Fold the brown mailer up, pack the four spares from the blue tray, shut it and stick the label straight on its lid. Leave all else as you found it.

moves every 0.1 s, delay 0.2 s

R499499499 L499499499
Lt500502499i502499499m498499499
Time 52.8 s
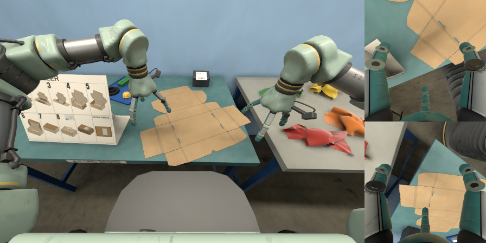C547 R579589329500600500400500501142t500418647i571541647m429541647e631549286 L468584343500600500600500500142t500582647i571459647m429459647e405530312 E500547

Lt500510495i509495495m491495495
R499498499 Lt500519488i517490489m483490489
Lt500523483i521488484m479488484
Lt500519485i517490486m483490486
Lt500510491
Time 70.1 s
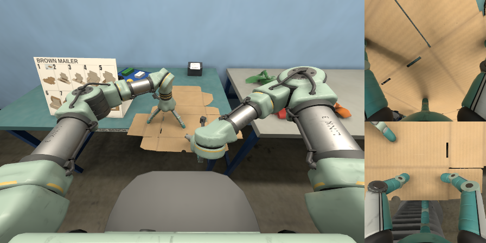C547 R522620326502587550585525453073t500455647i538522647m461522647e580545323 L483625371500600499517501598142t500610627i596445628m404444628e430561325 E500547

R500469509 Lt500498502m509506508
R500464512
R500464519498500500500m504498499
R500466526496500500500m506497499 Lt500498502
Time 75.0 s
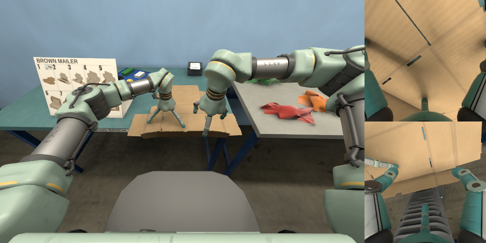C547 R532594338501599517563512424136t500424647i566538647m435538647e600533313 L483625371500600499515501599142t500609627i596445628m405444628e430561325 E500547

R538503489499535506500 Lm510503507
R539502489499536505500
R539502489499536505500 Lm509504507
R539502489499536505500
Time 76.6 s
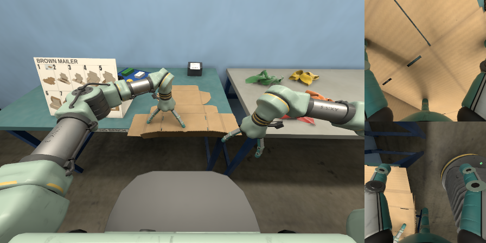C547 R570616328500599513451511414142t500418646i571541646m429541646e631554287 L482625371500600499516501599142t500609627i595444629m404445628e430561325 E500547

R509490539
R501486543499500500500
R491485544497500500500 Lm511505509
R481485542494500500500 Li488506509
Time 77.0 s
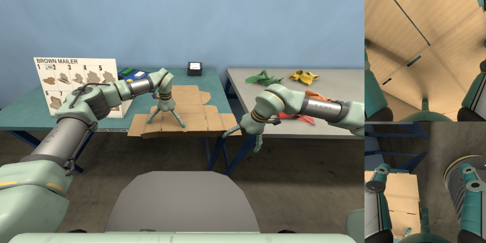C547 R573615338500599514451512414142t500418646i571541646m429541646e630554290 L482625371500600500515501599142t500609627i595444628m404444628e430561325 E500547

R471487537492500500500
R463489530489500499500 Lm511506509
R457492522488500499500e452489542
R454496512488500499500e455491536
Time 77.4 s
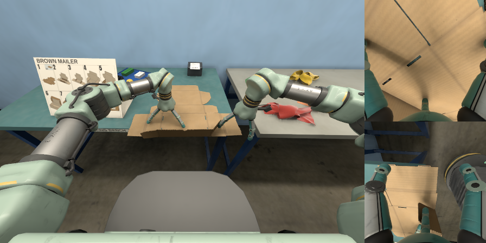C547 R566612350500600506451505413142t500418646i571541646m430541647e619551301 L482625371500600499515501599142t500609627i595445628m404444628e430561325 E500547

R454499502488501500500 Li489506509
R456502493489501500500m498500499
R461505485490500500500
R467507480492500500500m497501499
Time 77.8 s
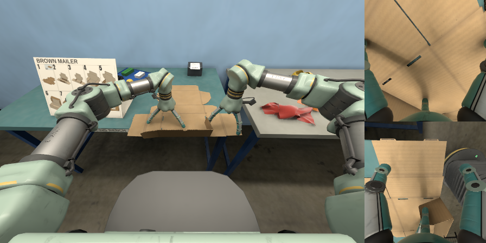C547 R552611351500600493451494413142t500418646i571541646m430540647e606549311 L483625371500600499515501599142t500609627i596445628m404444628e430561325 E500547

R475507477494500500500
R482507477496500500500m498502499
R488506479 Lm511507509
R492505484
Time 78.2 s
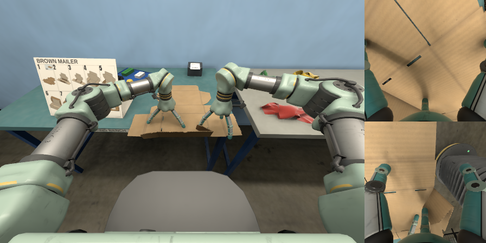C547 R543613345500599486451488414142t500418646i571541646m428540646e601551315 L483625371500600499515501599142t500609627i596445628m404444628e430561325 E500547

hold
R493499499m500502500
R487495509
R481486515 Li488506510
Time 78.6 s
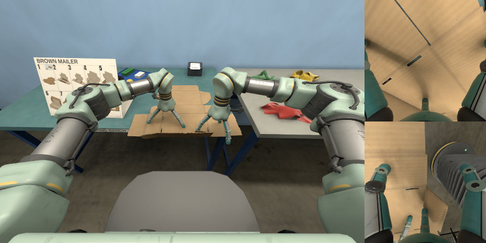C547 R541615341500599485451487414142t500418646i571541646m428541646e601552315 L483625371500600499515501599142t500609627i596445628m404445628e430561325 E500547

R480473517m501501500
R484459511m501500500
R490448499501500500500m501499500
R495451492
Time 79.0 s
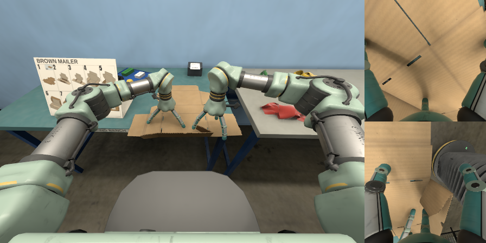C547 R536608345500599485451487414142t500418646i571541646m429542646e595548317 L483625371500600499515501599142t500609627i596445628m405445628e430561325 E500547

R498466492
hold
Li487507510
hold
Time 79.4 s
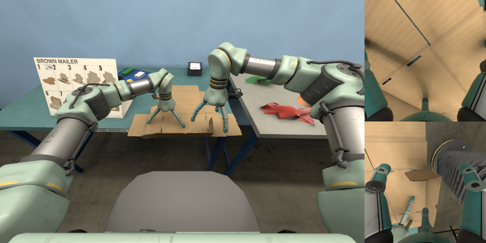C547 R535596343500599486451488414142t500418646i571541646m429541646e595540317 L483625371500600499515501599142t500609627i596445628m405445629e430561325 E500547

hold
Li487506510
hold
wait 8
R506501515501511500500t500509500i492496500m508495500
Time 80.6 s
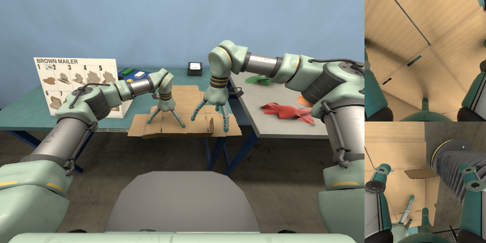C547 R535595343500599486451487414142t500418646i571541646m429541646e595540317 L483625371500600499515501599142t500609627i596445628m404445629e430561325 E500547

R512502530502521500500t500512500i489494500m511493500 Lt500497503
R517503543503530500500t500511500i490494500m510494500
R519504548504533500500t500509500i490494500m510494500
R520504550504535501500t500506500i490494500m510494500
R520504550503535501500t500505500i490494500m510494500
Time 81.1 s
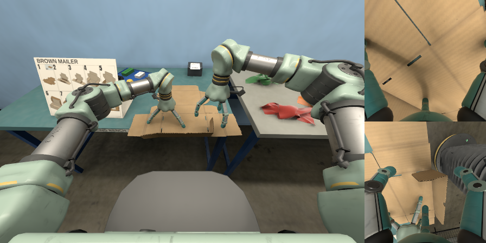C547 R538596352497599488434489426123t500430647i560535647m440534647e595542317 L483625371500600499515501599142t500610627i596445628m404445629e430561325 E500547

R520504551503535502500t500505500i490494500m510494500
R520504551502535502500t500507500i490494500m510494500 Lt500496503i487506510
R520507551502535502500t500508500i490494500m510494500
R520511549502534503500t500509500i490494498m510494497 Lm510506509
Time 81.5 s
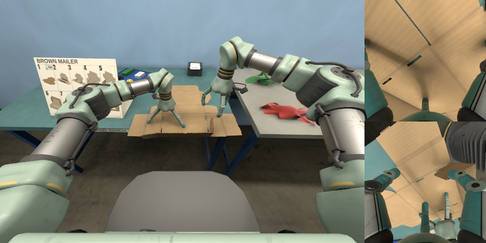C547 R545598368492599493411490455100t500437647i548528647m452527647e593544318 L483625371500600499515501599142t500610627i596445628m404445629e430561325 E500547

R517524543502530503500t500509500i490494494m511494493 Lt500496503
R514536535501525502500t500509500i489494490m510494490
R509544523501517501500t500508500i489494488m510494489 Lm511506509
R505546513t500511494i496498494m504498494
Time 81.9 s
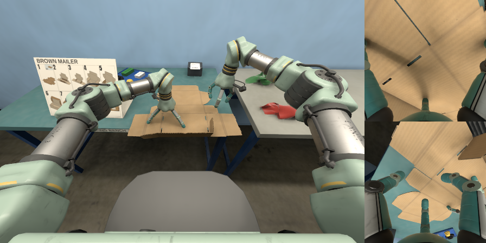C547 R550602383487599498402487489072t500448647i535520643m465520642e587549321 L483625371500600499515501599142t500609627i595445628m404445628e430561325 E500547

R502541505t500512491i497499496m503498496
R500536501t500512488i498499498m502499498
R498530500t500511493i497498498m503499498 Lm511506509
R496525500t500511498i489493493m512494493
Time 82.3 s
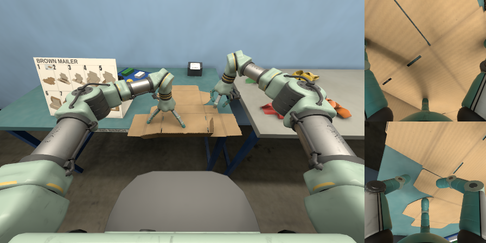C547 R552616387486599500401486500052t500462640i528516634m472516634e585557321 L483625371500600499516501599142t500609627i595444628m404445628e430561325 E500547

R494517500t500499501i500500499m501500500
R493509500t500499497i502501501m498501501 Lm512506509
R490504499t500498498i502501501m498501501 Lt500496503i487507510
R489503499500500501500t500499498i502502501m497502501
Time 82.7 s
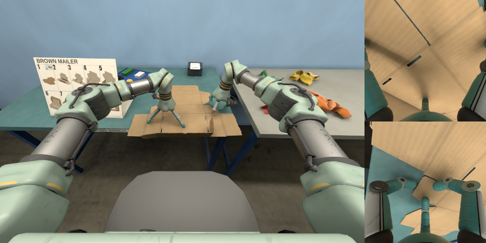C547 R551623387486599500401486500037t500471635i522513630m478513630e584561322 L483625371500600499515501599142t500609627i595445628m404445628e430561325 E500547

R491500500500500506500m498501501 Lm511506509
R495498500500500512500i502501501
R497494500499499516500
R498491500499499518500
